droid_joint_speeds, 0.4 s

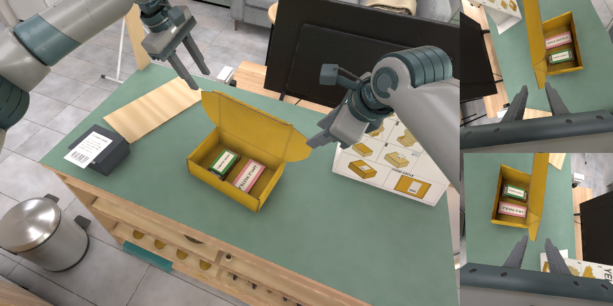R joints 116 22 -100 70 110 -72 -40, 775 -70 1048, 31 29 -91, 95 -8 30, 44. L joints 109 34 -90 56 109 -85 -73, 803 272 1048, 27 -33 -91, -95 7 -31, 44. Torso joints 543. Base. Camera 320 -72 1490, 55 27 -79, 49 -87 4

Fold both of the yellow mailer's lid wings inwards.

[-0.06, -0.03, -0.01, -0.01, -0.04, 0.05, 0.01, 0.66, -0.06, -0.01, 0.00, 0.02, -0.02, 0.06, 0.01, 0.66, 0.000, 0.000, 0.000, 0.000]
